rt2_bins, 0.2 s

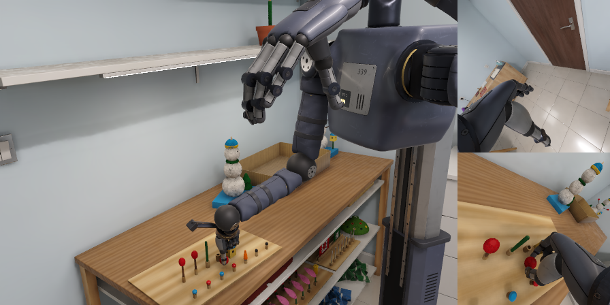R 404 -245 801, 0 0 -100, -26 -96 0, 11, tips 15 27 124, 16 64 125, 6 43 69, -10 40 61, -21 40 55. L 471 351 1398, 0 0 -100, -100 0 0, 96, tips 15 12 123, 21 -106 124, 4 -106 125, -13 -107 122, -28 -104 102. Camera 694 764 1489, -29 -91 -30, -95 32 -5

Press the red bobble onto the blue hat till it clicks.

0 124 121 156 128 128 133 255 128 125 129 128 130 129 128 128 127 128 129 127 128 128 127 128 128 128 128 128 128 0 128 128 128 128 128 128 128 128 128 128 128 128 128 128 128
